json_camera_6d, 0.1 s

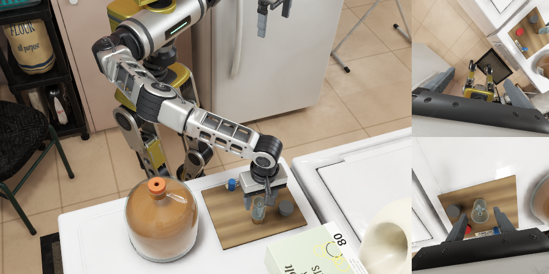R 142 171 1158, 1 66 75, -96 22 -18, 58. L 187 -315 1203, 1 66 75, -63 59 -51, 110. Camera 1085, -1 -66 -75
{"right": {"position": [0.142, 0.171, 1.158], "rotation": [0.283, 0.717, -0.637, -0.959, 0.218, -0.180], "gripper": 0.058}, "left": {"position": [0.187, -0.315, 1.203], "rotation": [0.779, 0.464, -0.422, -0.627, 0.586, -0.512], "gripper": 0.110}}

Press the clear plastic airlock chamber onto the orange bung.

{"right": {"position": [0.142, 0.184, 1.172], "rotation": [0.282, 0.717, -0.637, -0.959, 0.218, -0.180], "gripper": 0.058}, "left": {"position": [0.187, -0.315, 1.203], "rotation": [0.779, 0.464, -0.422, -0.627, 0.586, -0.512], "gripper": 0.110}}
